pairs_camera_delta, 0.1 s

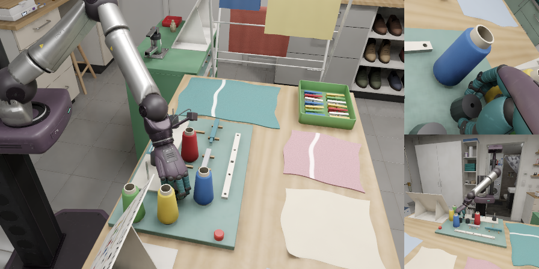R -68 152 948, -1 78 62, 44 56 -70, 32, tips 15 24 124, 24 72 125, 6 71 125, -10 40 63, -21 39 57. Base. Camera 1637, 1 -78 -62

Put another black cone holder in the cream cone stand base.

position x=+0 y=-14 z=-10 grip=-15 thumb thumb_x=+1 thumb_y=+13 thumb_z=-3 index index_x=-1 index_y=-10 index_z=-2 middle middle_x=+0 middle_y=-9 middle_z=-2 ring ring_x=+0 ring_y=+0 ring_z=-3 little little_x=+1 little_y=+1 little_z=-2 | base forward=+0 left=+0 turn_left=+0.0
